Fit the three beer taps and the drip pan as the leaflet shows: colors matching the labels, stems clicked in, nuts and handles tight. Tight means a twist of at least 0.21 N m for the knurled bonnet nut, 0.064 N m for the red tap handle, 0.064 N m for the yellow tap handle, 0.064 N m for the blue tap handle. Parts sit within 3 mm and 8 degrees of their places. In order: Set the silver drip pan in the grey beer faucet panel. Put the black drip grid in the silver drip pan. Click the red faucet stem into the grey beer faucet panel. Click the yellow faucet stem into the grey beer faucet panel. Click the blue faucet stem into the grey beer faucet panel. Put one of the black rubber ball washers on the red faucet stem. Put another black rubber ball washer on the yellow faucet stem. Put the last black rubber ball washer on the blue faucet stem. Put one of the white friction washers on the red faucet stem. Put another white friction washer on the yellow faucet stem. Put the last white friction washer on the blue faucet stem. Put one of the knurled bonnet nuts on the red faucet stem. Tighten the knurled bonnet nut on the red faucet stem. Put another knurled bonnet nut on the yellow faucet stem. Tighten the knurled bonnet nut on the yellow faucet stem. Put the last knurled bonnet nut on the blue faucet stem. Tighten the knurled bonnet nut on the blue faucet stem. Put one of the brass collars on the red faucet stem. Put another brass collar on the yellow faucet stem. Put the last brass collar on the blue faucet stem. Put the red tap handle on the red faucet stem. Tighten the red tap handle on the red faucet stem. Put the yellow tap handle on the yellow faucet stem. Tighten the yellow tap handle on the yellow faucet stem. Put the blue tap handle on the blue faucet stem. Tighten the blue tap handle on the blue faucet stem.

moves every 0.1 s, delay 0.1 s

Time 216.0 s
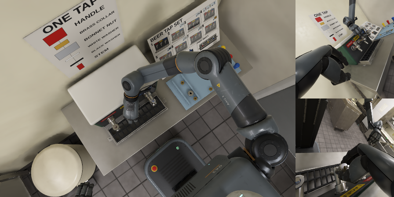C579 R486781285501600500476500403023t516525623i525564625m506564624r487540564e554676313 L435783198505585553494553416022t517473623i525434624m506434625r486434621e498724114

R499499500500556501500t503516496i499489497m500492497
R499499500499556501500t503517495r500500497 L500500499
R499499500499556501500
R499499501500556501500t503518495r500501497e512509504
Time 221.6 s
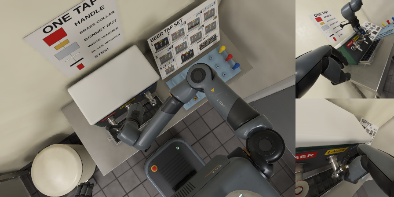C579 R486781286500600500534500594024t516525624i525566625m506566624r486543556e549701306 L435783198505585553494553415022t517473623i525434624m506434625r486434621e498724114

Rt500499499i500502500m500503499
R500500500t501499500i500503500m500503500
L499500499
Rt500499500
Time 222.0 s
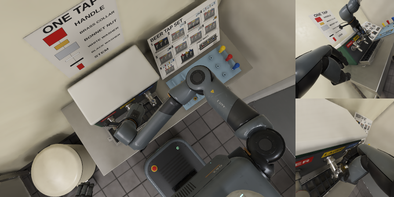C579 R487781286500600500542500591030t516522624i525568625m506569624r486543556e549702305 L436783199505585553494553415022t517473623i525434624m506434625r486434621e498724114

R499500500i500501500 L500500500
R499499500
R499499500t500501500i500501500m500501500r500498504e498496500
Rr500499505
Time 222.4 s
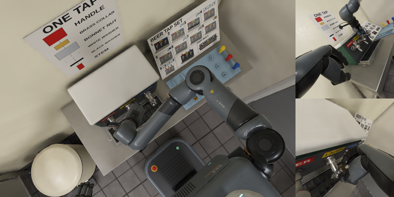C579 R486781286500600500542500591032t516521624i526570625m506569624r486543556e548702305 L435783198505585553494553415022t517473623i525434624m506434625r486434621e498724114

Rm500501500r500500506
Rr500499506
R500500500500498500500
R500500500500488500500r500499504
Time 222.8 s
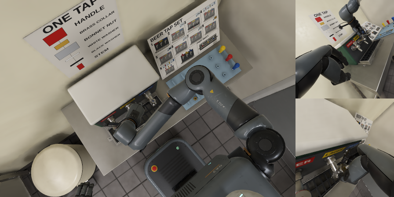C579 R486781286500600500542500591032t517522624i526571625m506570624r487542563e548701305 L435783198505585553494553415022t517473623i525434624m506434625r486434621e498724114

R500500500500476500500
R500500500500462500500r500500501e510479514
R500500500500451500500
R500499500500445500500e522469520
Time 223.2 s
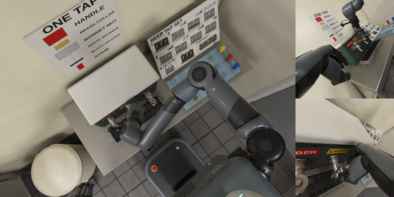C579 R485781286500600500508500600032t517522624i526571625m506571624r487541567e550696308 L435783198505585553494553416022t517473623i525434624m506434625r486434621e498724114

R501499500500444500500
R501500500500444500500e529472517
R501500500500445500500e529474514 L500500501
R500499500499444500500e526476511
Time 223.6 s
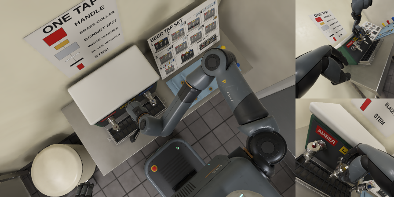C579 R485781286501600501432500574032t517522624i526571625m506570624r487540567e561684316 L436783198505585553494553416022t517473623i525434624m506434625r486434621e498724114

R500500500499444500500m500501501e520478507 L500500500
R500500500499444500500
R500500501499444500500
R500500501499444500500
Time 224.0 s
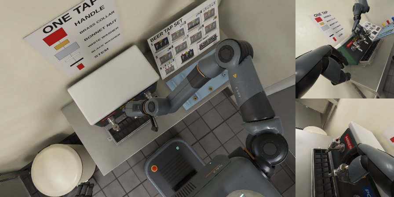C579 R485781285500600501400500499033t517522624i526571625m506571625r487540567e569675319 L436783198504585553494553415022t517473623i525434624m506434625r486434621e498724114

R500500501500444500500
R500500500500445499500
R500500500499445499500t500504500i500497500m500496500e470509489
R500499500499444499500t500506500i500495500m500494500
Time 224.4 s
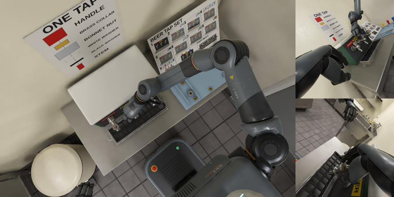C579 R486781285500600501434501425032t516522624i526571625m506571625r487540567e563674317 L436783199504585553494553415022t517473623i525434624m506434625r486434621e498724114

R500499500500446499500t500506500m500494500
R499499500500456499500t500500499i500495500m500494500
R498499500500471499500t500504499i500498500m500497499
R498499500500495499500t501512497i500496499m500494497r500500498
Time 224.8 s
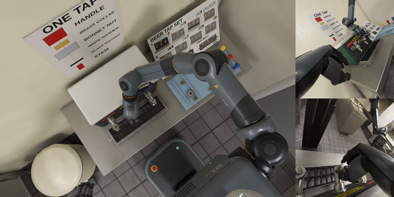C579 R486781285499600500505500400025t517525624i525567625m506566626r487540567e549679310 L436783198504585553494553415022t517473623i525434624m506434625r486434621e498724114

R499500500500518500500t501521495i499493498m500492496r500500497
R499500500500538501500t501522494i499491497m500491496
R499499499500550501500i499490497r500500497
R499499499500555500500m500491497r500500497
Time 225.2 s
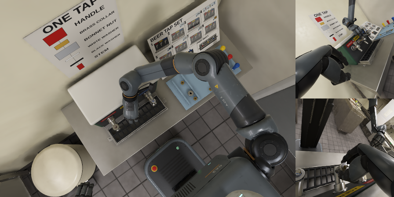C579 R486781285500600500485500401022t517526624i525566625m506565624r487541564e552678312 L436783198505585553494553415022t517473623i525434624m506434625r486434621e498724114

R498499499499555501500
R498499500499555501500r500500497
R498499500500556501500
R498499500500555501500
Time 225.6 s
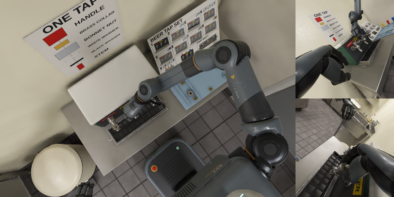C579 R486781285500600500417500444022t516526624i525565624m506565625r487541561e567674318 L436783199505585553494553416022t517473623i525434624m506434625r486434621e498724114

R498499501500555501500t503521494r500501498
R497499501500555500500
R498499501501555500500e484519495
R498499501501555500500t504521494r500501498e478522492
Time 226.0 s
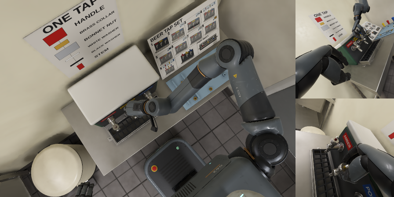C579 R486782285500600499403501525022t516526624i525565624m506564625r487541558e568676319 L436783198504585553494553415022t517473623i525434624m506434625r486434621e498724114

R498499501501555500500e473526488
R498499501501556500500e470528484
R499499502501556500500
R499499502501555500500e474528480
